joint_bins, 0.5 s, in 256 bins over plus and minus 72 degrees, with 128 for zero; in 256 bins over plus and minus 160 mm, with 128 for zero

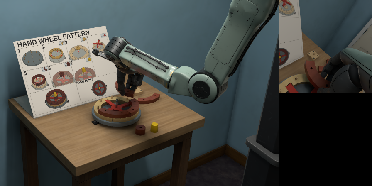R joints -27 11 89 -41 -94 90, 588 105 110, 14 0 -99, 41 -91 6, 23, tips 19 36 148, 30 79 150, 8 79 149, -13 51 67. Torso joints 839. Base. Camera -701 858 854, 75 -48 -45, -51 -86 6

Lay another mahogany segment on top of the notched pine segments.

121 148 100 133 108 168 19 128 128 128 128 128 128 128 128 128 128 128 128 128 128 128 128
